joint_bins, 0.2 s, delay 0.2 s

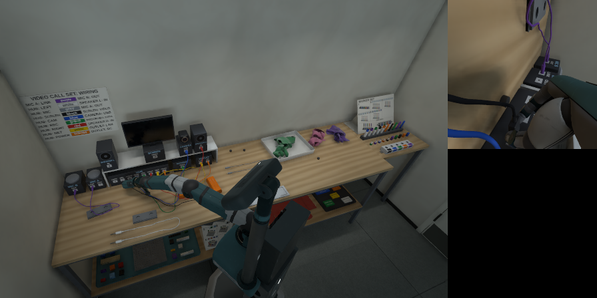R joints -14 74 44 -1 -68, 902 179 45, 72 -40 -57, 48 88 -1, 9, tips 16 29 124, 15 61 126, 7 45 62. Torso joints 575. Base. Camera -243 586 1282, 49 -58 -66, -74 -67 3

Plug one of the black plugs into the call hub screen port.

129 130 125 130 128 0 128 128 128 128 128 128 128 128 128 128 128 128 128
